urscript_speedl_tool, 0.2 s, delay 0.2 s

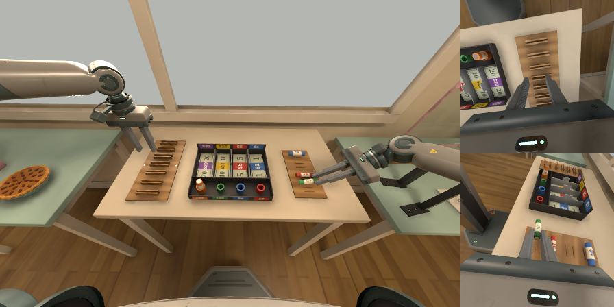R 336 502 334, -77 64 0, -4 -4 100, 17. L -324 417 421, 0 100 0, -100 0 2, 44. Base. Head 0 47. Camera 585, 0 73 68, 100 0 0

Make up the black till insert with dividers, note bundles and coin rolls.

speedl(in_tool([0.161, 0.023, 0.093, 0.10, -0.66, -0.27]), a=5) # right
rq_move(255) # right
speedl(in_tool([0.000, 0.000, 0.000, 0.00, 0.00, 0.00]), a=5) # left
rq_move(167) # left
set_base([0.000, 0.000, 0.00])
set_head([0.00, 0.00])
